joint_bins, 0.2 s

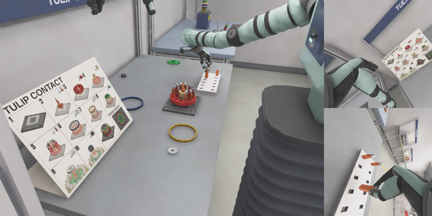R joints 49 26 51 30 -5 -132 125, 390 -546 91, -34 31 -89, -56 -82 -7, 2, tips 15 28 104, 13 47 105, 5 38 53. L joints 91 82 -58 110 116 -106 91, 465 277 501, 0 0 -100, -99 -14 0, 81, tips 13 10 103, 18 -89 104, 3 -89 105. Torso joints 400. Base. Camera 266 684 563, 25 -82 -51, -95 -30 1

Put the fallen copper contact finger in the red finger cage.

128 128 128 127 128 128 128 2 128 127 128 128 129 128 128 127 131 128 128 128 128 128 128 128 255 128 128 128 128 128 128 128 128 128 128 128 128 128
